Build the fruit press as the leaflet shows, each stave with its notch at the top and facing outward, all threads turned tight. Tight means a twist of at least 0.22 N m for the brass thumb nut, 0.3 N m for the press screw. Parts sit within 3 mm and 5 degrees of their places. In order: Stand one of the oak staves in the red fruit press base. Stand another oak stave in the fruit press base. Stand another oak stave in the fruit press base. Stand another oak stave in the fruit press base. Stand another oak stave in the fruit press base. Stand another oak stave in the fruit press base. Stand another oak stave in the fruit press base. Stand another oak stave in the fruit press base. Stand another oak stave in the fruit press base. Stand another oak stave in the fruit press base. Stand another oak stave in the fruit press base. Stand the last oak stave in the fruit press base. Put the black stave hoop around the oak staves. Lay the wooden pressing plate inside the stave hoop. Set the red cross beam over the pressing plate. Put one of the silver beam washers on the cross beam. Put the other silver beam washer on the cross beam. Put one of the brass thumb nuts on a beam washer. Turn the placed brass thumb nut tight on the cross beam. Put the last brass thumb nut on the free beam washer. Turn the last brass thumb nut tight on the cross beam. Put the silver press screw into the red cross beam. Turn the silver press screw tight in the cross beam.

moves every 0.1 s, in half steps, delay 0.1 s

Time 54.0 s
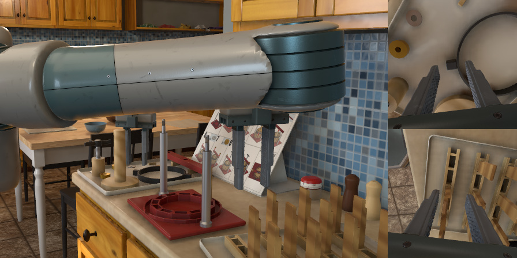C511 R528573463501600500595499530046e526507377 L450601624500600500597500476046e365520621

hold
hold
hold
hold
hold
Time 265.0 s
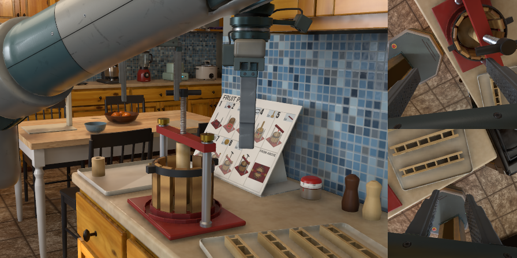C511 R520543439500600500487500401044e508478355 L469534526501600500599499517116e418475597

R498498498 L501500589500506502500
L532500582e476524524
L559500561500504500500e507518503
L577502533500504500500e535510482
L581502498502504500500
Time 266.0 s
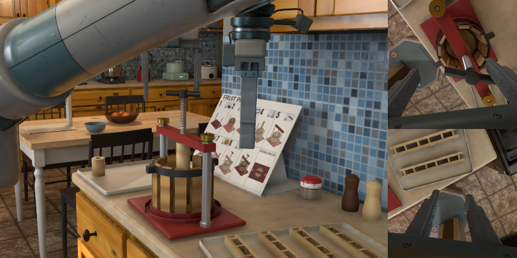C511 R521543439499600500487500401044e508479355 L484535531500600500600500510115e426479593

L430498447500506498500e494486499
L413498476500508500500e471490519
L411500511e452498537
L416500543498506500500e435510550
L439500569498506500500e430518555
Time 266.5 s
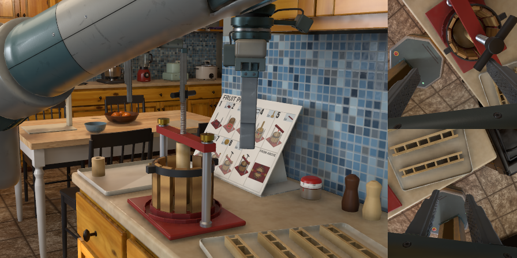C511 R521543439499600500487500401044e508479355 L470535527501600501600499505116e420477596

L468500587498506500500
L503502591500506502500
L537502583500504502500
L563502560502504502500
L578500531502504500500
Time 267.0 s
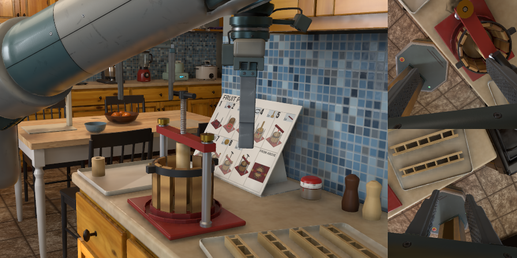C511 R520543439500600500487500401044e508479355 L469535541500600499600500501115e412482603

L583500496502504500500
L575500465502504498500e567496454
L552500438502504498500e565488450
L525500419500506498500
L490500417500506498500
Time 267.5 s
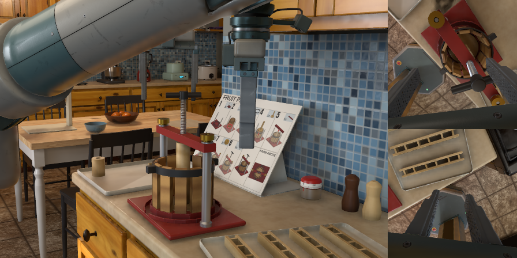C511 R521543439500600500487500401044e508479355 L483536538500600500600500499115e424481595

L457500424500506498500
L430500447500506498500
L413500476500508500500
L411500511
L418500544498506500500e434508550
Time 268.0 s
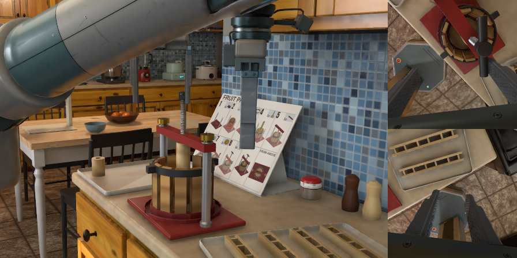C511 R521543438499600500487500401044e508479355 L473536527501600501600499494116e423479595

L439500571498506500500e428516553
L469500589498506502500e434522550
L503500589500506502500
L538500581500504502500
L563502560500504500500
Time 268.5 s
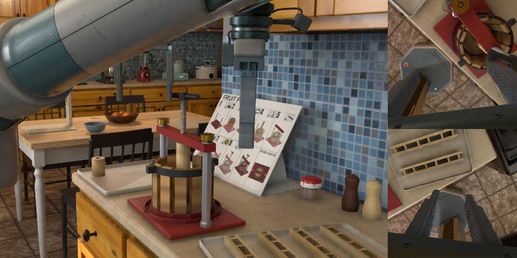C511 R520542439500600500487500401044e508479355 L467536540500600500599500490115e412483604

L580502531500504500500
L583500496502506500500
L575500463
L552500436502504498500e568490450
L525500419502504498500e557486454
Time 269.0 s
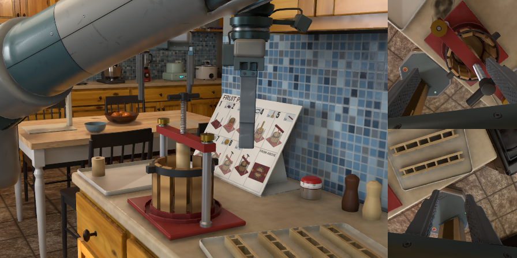C511 R521543439500600500487500401044e508479355 L483537542499600500599501486115e421484598

L490500417500506498500e535484468
L455500425500506498500
L428500447500506498500
L411500479500506500500
L411500513500506500500
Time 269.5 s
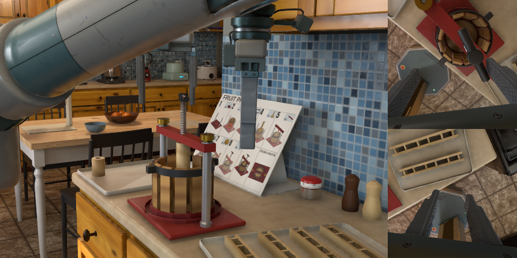C511 R521543438499600500487500401044e508479355 L476537529501600501599499483116e424481595

L421500546498506500500
L443500571498506502500
L471500588498506502500
L505500588500506502500e457524534
L538500581500506500500e481518518
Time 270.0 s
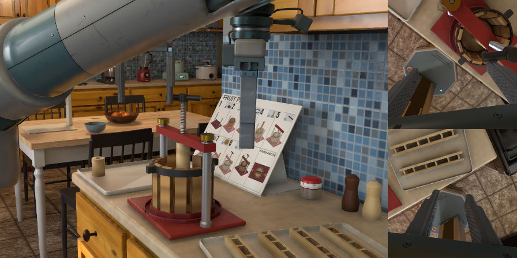C511 R520543439500600500487500401044e508479355 L467537541500600500598500479116e412485604

L565500558
L582500530502504500500
L583502496502504500500
L574502461502506500500
L567502454
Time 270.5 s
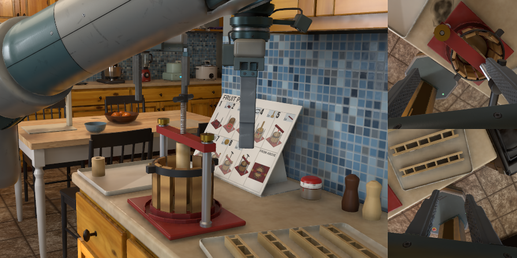C511 R520543439500600500487500401044e508478355 L481538546499600500597501475115e418487601

L567500466
L556498472
L535498457e541492465
L514498451
L501498459
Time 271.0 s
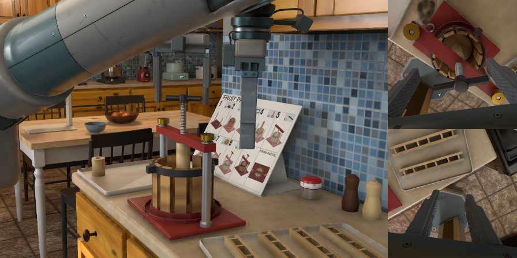C511 R521543439499600500487500401044e508479355 L491538539499600500597501474115e429485593

L496498478
hold
hold
hold
hold
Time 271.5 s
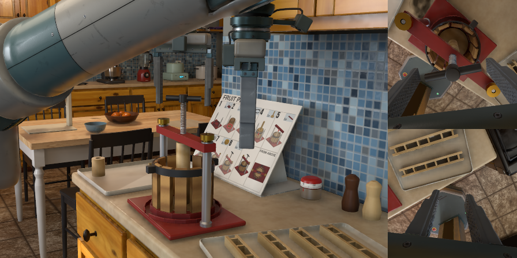C511 R521543439500600500487500401044e508479355 L491538535500600500597500474115e430485592

L496498501500492500494
L496498501500486500460
L498498500500486498460
L496498503500492500490
L496498503500496500490
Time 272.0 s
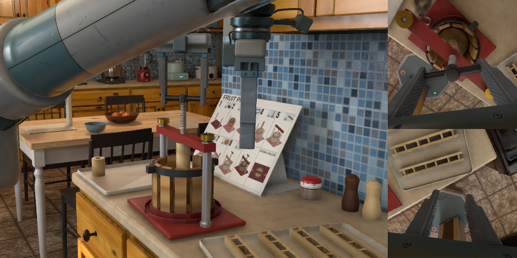C511 R521543439499600500487500401044e508479355 L491538535500600500598500480090e430485592

L496498503500506498490
L496498503500544498500
L496498503500590500500
L496498503500626500500e512528500
L496498501500638500500
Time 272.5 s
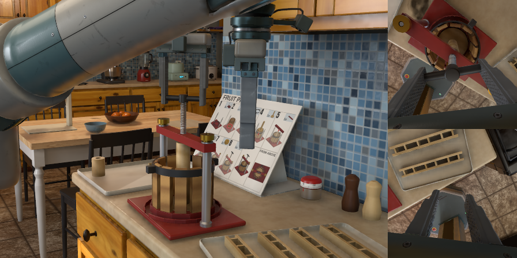C511 R521543439500600500487500401044e508479355 L491538535500600500585500447090e430487592

L496498501500616498500e504506499
L496498501500582500500e498490498
L496498501500548500500
hold
hold
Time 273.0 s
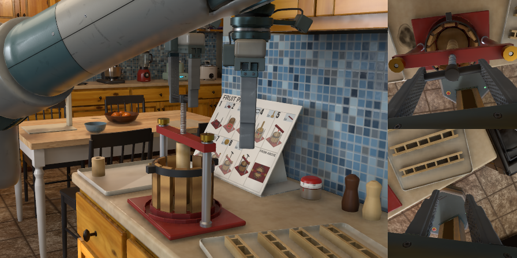C511 R521543439500600500487500401044e508479355 L491538535500600500546500411090e430487592

hold
hold
hold
L496498501500504500518
hold
hold
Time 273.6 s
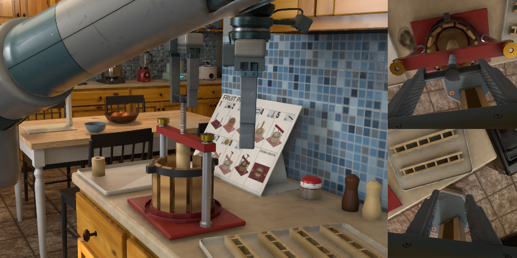C511 R521543439500600500487500401044e508479355 L491538535500600500544500410108e430487592

hold
L498480500
L496446501e494460489
L483414505e474426490
L455400512e452416502
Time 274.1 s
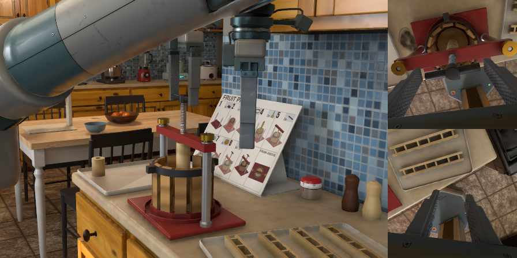C511 R521543439499600500487500401044e508479355 L491534535500600500543500410108e429482591

L419408522e429432524
L378428533e407456547
L351458542
L336488547
L330514548
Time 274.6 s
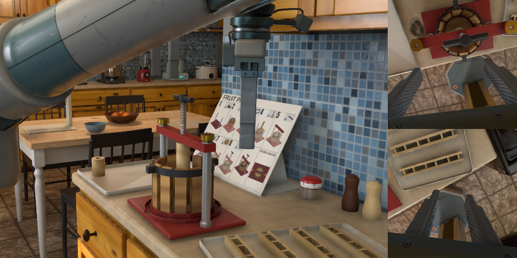C511 R520543439499600500487500401044e508479355 L473520540501600500543500410108e411473600

L327530546e365528574
L333534543e363528564
L344526539
L375516530
L420508520
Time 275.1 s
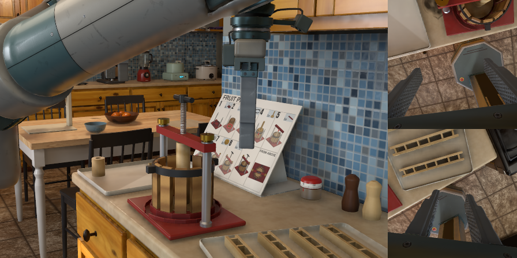C511 R520543439499600500487500401044e508479355 L439524549501600500543500410108e385477612

hold
hold
hold
hold
hold
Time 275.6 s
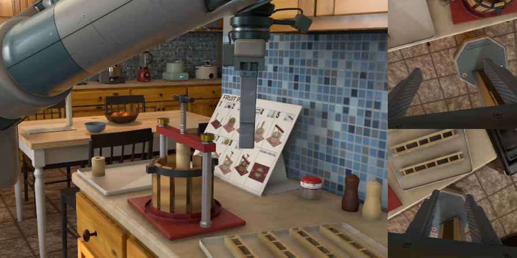C511 R521543439499600500487500401044e508479355 L435525551500600500543500410108e381478613

hold
hold
hold
hold
hold
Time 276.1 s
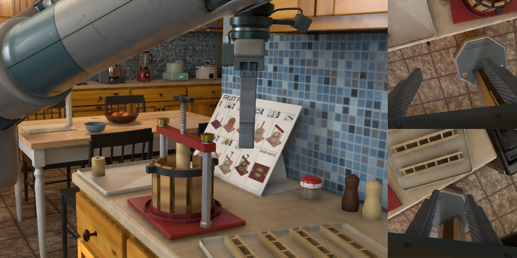C511 R520543439500600500487500401044e508479355 L434525551500600500543500410108e381478613

hold
hold
hold
hold
hold
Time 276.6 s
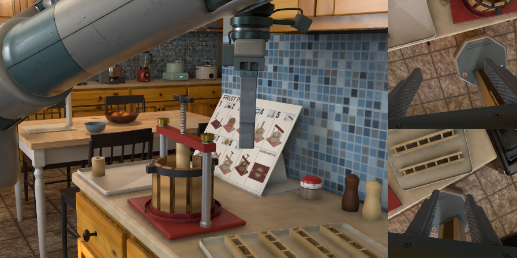C511 R520543439500600500487500401044e508479355 L434525551500600500543500410108e381478613

done
